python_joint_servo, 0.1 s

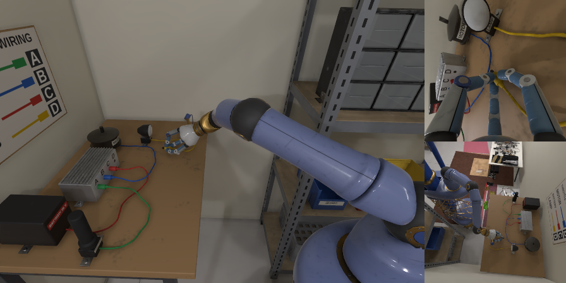R joints 30 73 -47 69 116 64 71, 604 -485 32, 81 -6 -59, -59 6 -81, 9, tips 0 -9 144, 13 5 146, -13 5 146. Torso joints 485. Base. Camera 414 253 552, 1 -83 -55, -100 -3 2
arm.servo_j([0.517, 1.274, -0.827, 1.206, 2.026, 1.113, 1.248])
arm.gripper.move(0.009)
arm.move_thumb(0.000, -0.009, 0.144)
arm.move_index(0.013, 0.005, 0.146)
arm.move_middle(-0.013, 0.005, 0.146)
torso.move(0.485)
base.move(0.000, 0.000, 0.000)

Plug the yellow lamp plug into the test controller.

arm.servo_j([0.500, 1.258, -0.829, 1.218, 2.019, 1.106, 1.257])
arm.gripper.move(0.000)
arm.move_thumb(0.000, -0.007, 0.142)
arm.move_index(0.001, 0.001, 0.140)
arm.move_middle(-0.001, 0.001, 0.140)
